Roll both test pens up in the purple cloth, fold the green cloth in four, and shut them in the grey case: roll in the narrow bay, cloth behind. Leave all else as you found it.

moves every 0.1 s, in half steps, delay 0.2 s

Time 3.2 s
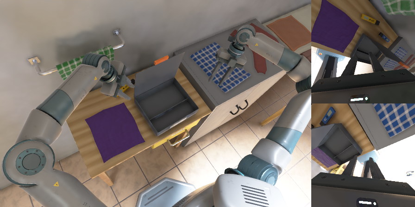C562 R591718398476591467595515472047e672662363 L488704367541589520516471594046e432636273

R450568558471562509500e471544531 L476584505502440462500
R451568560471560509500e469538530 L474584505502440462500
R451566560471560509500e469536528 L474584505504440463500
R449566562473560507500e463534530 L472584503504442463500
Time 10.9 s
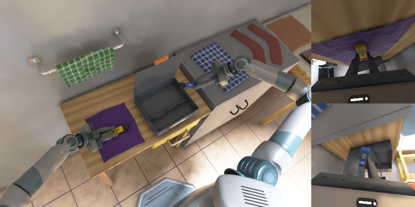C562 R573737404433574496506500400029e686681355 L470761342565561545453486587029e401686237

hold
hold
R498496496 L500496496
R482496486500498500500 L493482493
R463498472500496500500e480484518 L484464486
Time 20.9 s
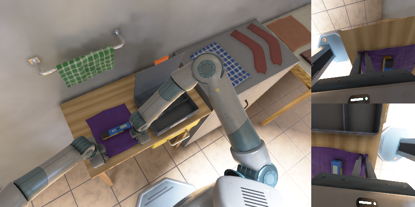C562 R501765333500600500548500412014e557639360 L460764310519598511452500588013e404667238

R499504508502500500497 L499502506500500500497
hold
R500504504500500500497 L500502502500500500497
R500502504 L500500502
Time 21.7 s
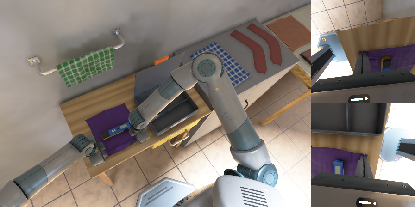C562 R500764335500600499548499412002e558640361 L459764312520597511452500588002e404667238

L500472504
L500484502
R502494502
hold
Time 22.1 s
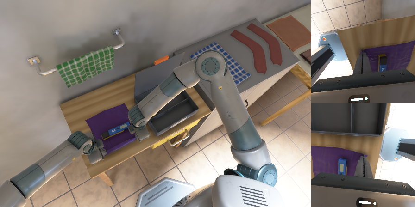C562 R499760335500600500548500412002e559638360 L459759313520597511452500588002e404665237

hold
hold
hold
hold
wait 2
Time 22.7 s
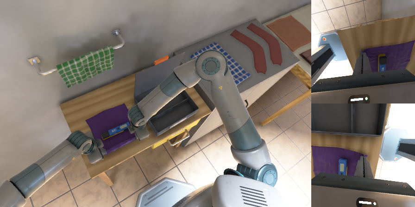C562 R499760336500600500548500412002e560637360 L459759313520597511452500588002e404665237

R504500500
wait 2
R497484508 L497484510
R491468523 L489470523
R479452545 L477454545e511478523
R469448564 L467450564500500502500e514476535
R461458577 L461458577e515482545
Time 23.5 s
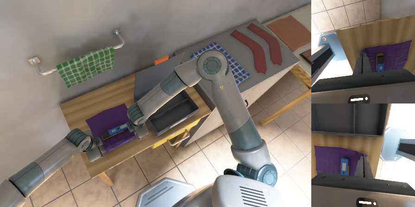C562 R497756339500600500548500412002e562637361 L457755317520597511452500588002e405663239

R457474583 L457474581e514496553
R461500577 L460500575e512510555
R467520566 L465520564e510520551
R475534549 L473534549e507526543
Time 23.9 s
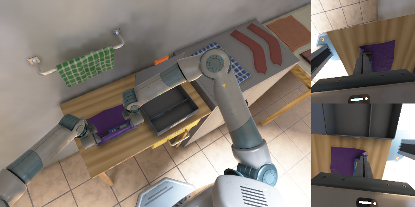C562 R490751352501600500548499412002e563641364 L450750330520597510452500588002e407661246

R484538536 L482536534e504528534
R492528519 L490528519e503518524
L497514508
hold
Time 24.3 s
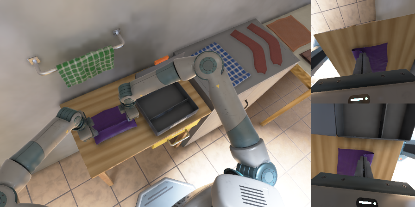C562 R487757359501600500548500412002e560647366 L446756337520597511452500588002e408665252

hold
hold
hold
R502500502500500500512 L502498500500500500512
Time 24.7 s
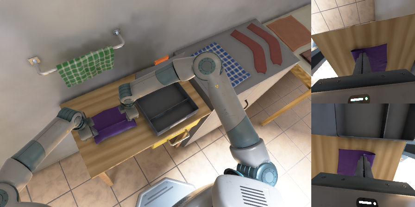C562 R486757359500600500548500412002e560647366 L446757337519597511452500588002e408665252

hold
hold
hold
R502498500 L502498500
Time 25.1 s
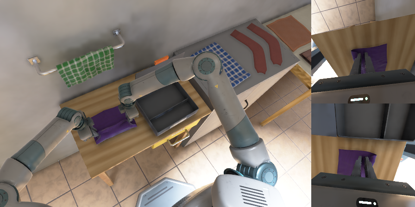C562 R486757359501600500548500412014e560647366 L446757337520597511452500588014e408665252

R495506513 L495506513
R487514528 L487516530
R474508553 L474508553
R462492573 L464492573
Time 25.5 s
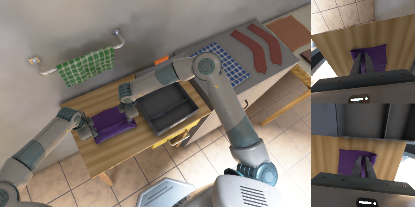C562 R486758361501600500548500412014e560649367 L445758339520597511452500588014e408666254

R462478575 L462476575
R467472564 L467472564
R481478541 L479478541
R490486521
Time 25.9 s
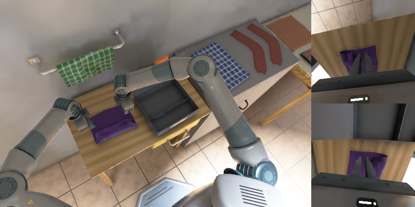C562 R479756372501600500548499412014e557655368 L438756350520597510452500588014e411668262

L499492508
L502496502
hold
hold
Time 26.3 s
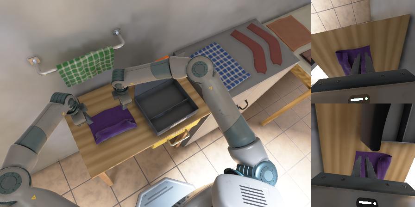C562 R478755375501600500548500412014e557655368 L437755353520597511452500588014e412668263

R499510506500500502509 L499510506500500500509
R497524512 L495522513
R494540521e482538502 L492538519
R493550523 L492546521e512526533
R496548519 L494544515e509526527
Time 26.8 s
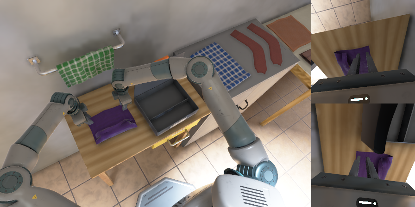C562 R477757376500600500548500412023e556658368 L436757354520597511452500588023e412670265

R499538510 L497536508
R502522504500498502500
L502508500
hold
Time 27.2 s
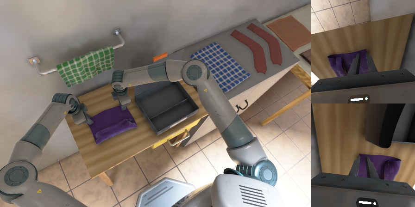C562 R476765379500600500548500412023e554662368 L435764357520597510452500588023e413673268

R502504498500500500500
hold
hold
R506502495500500500495 L504502496500500502495
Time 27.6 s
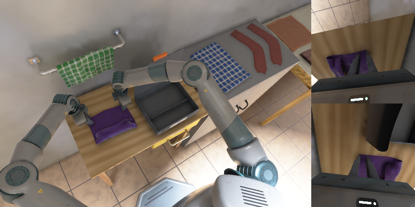C562 R476765379499600500548500412023e554663368 L435764357520597511452500588023e413673268

R507502493 L505502493
R507502491500500500495 L507502491500500500495
R509502489 L509502489
R509502489500500500496 L509502489500500500496
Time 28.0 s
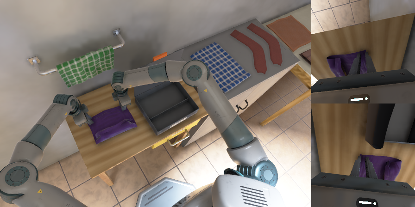C562 R476765379500600500548500412013e554662368 L435764356519598511452499588012e413673268

R509502489 L509502489
R507502493500500500497 L505502491500500500497
hold
R504502498500500500497
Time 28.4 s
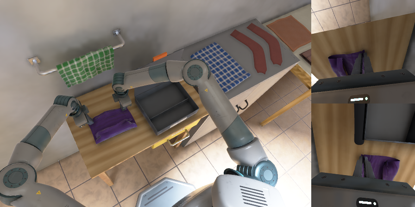C562 R477765377500600500548501412002e555661368 L436764355519597511452499588002e413673267

R504500498 L504500496498500500500
R505490493 L505490491498500500497
R507478491498500500505 L507478489
R507468489 L507468489
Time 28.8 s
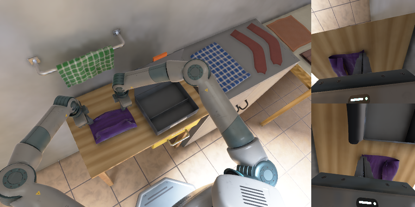C562 R477765377500600501548501413002e555661368 L436764355520597511452500588001e412673266

R507462489 L507462489500500500505
R507472491 L507472493
hold
L504494498
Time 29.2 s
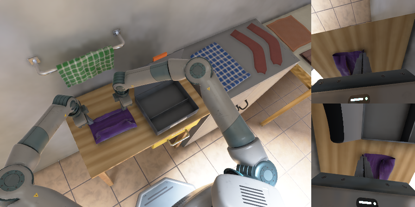C562 R478760375499600500548500413002e556658368 L437759353520597511452500588002e412670264

hold
hold
hold
hold
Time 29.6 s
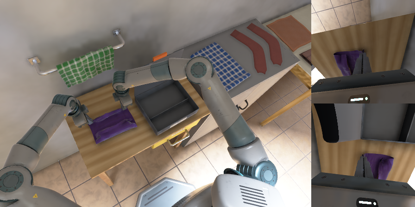C562 R478759375500600500548500412002e557657368 L437759353520597511452500588002e412670264

hold
R509484491 L507484491
R514468478 L514468478
R523446459 L523450459
R534436442 L534438442e491460457
R542438429e528434485 L542440429e488458447
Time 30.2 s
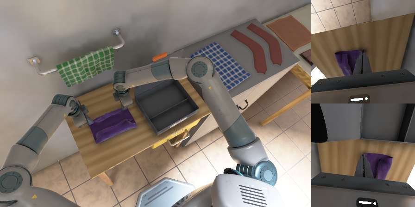C562 R479757374500600500548500413002e558653368 L438756351520597511452500588002e411667261

R547450420e526436483 L547450420e487462443
R549468416e522446483 L549470416
R547488416 L545488416
R544510426 L542512425
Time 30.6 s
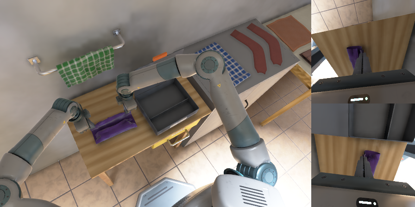C562 R485747362499600500548501413002e564642365 L445747340519597511452499588002e409660251

R537530439 L535530438
R529544454 L527546455
R520554467 L520552467
R514552480 L514552480
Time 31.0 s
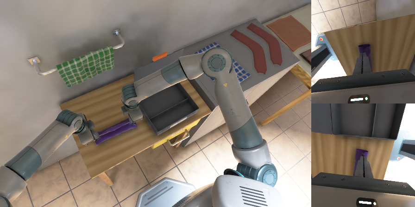C562 R492749350499600500548500412002e564639364 L451749328519597511452500588002e407661244

R509546489 L509544491e497516508
R506528495 L506528495e499510508
R504514498 L504512498
hold
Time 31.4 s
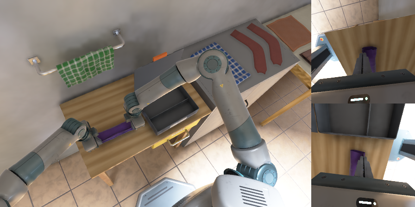C562 R494758347500600500548500412002e562642364 L453758325520597511452500588002e406664245

hold
hold
R502498500500500500512 L502498500500500502512
hold
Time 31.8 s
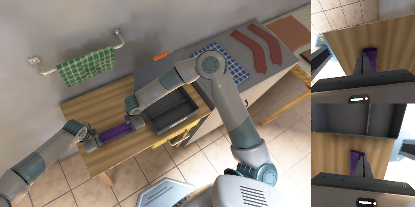C562 R494759347500600500548500413002e562642365 L453759325520597511452500588002e406665244

hold
hold
hold
R509506487 L507504491
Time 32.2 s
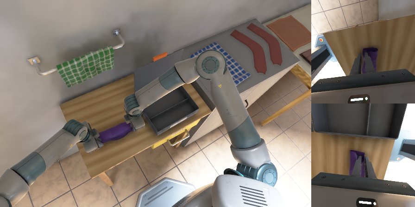C562 R494759347500600500548500413014e562642365 L453759325519598511452500588014e406664245

R517514474 L514514478
R517496460 L505506457
R511462454 L489486439
R478436464500500502500 L459460428
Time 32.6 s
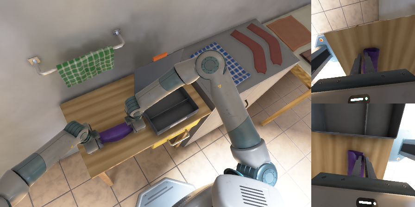C562 R495760344500600500548500412014e561642364 L454761322519598511452500588014e405665243

R441432481500500504500e477484476 L435442427502500500500e485494391
R403450499498500504500e455512479 L414434433504500502500e488496383
R381472512497500506500e438538483 L401432443507500505500e495500384
R385488517495500507500e438552487 L394436452509500509500e495508390
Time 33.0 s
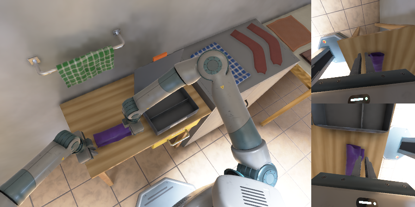C562 R488750340498600500548501413014e558638360 L444753310519597512452498588014e403664225

R405494515 L393440460513500511500e500516399
R439496511 L406450469513500511500e503516417
R468496506500500504500 L425460476511500511500
R490498501 L454476483
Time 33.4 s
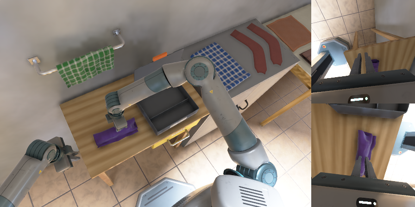C562 R471749342496600497548500413014e550645358 L427743303514597519452490587014e403666207

L477486493
hold
hold
hold
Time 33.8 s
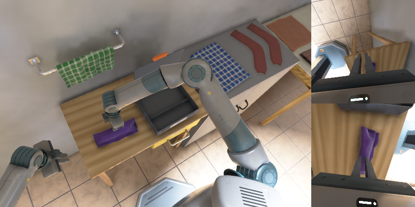C562 R469749343495600498548500413014e549645357 L420740301511597522452486587014e403668202

hold
hold
R502498500500500500540
R502498500500500500540
R502498500500500500526
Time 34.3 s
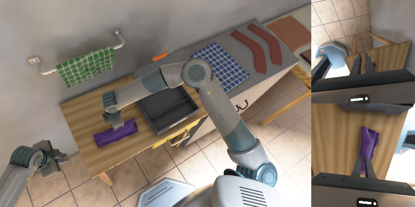C562 R469749343495600498548500413035e549645357 L420740301511597522452486587014e403668203

R504498498
hold
hold
hold
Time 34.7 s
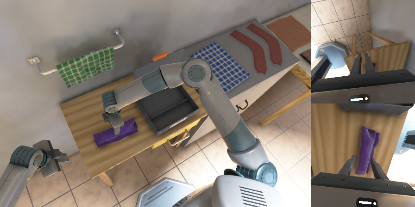C562 R469749343495600498548500413061e549645357 L420740302511597522452486587014e403667203

R502512500
R504530500
R504548500
R504556500
R504560500
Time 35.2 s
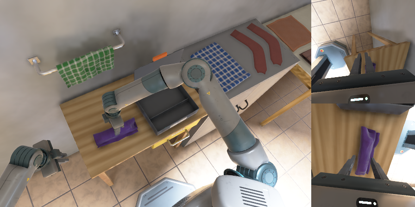C562 R469752343495600498548500413061e548647358 L420740301511597522452486587014e403668203

R502556498
R502542498500500500500
hold
hold
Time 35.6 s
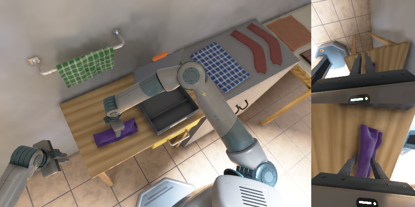C562 R469762343495600497548500413061e546653359 L420740302511597522452486587014e403668203

hold
hold
R504498500500500500466
hold
hold
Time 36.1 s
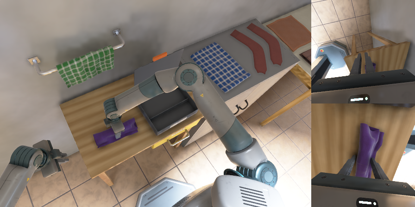C562 R469764343495600498548500412061e545654359 L420740301511597522452486587014e403668203

hold
hold
hold
R502494500
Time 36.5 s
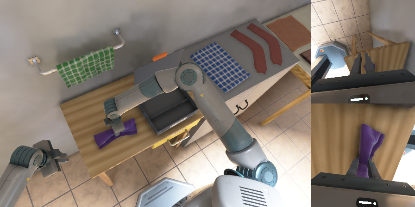C562 R469764343495600497548500412032e545654359 L420740301511597522452486587014e403668203

R502476500500500500494
R508454503
R524430513
R543414523
R556408532e567444518
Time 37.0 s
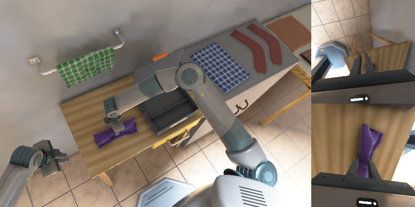C562 R470760343496600497548500412032e548650359 L420740302511597522452486587014e403668203

R569414536e575446520
R589434536e586452526
R607456536500498500500e598462533
R623474536500496500500e607470536
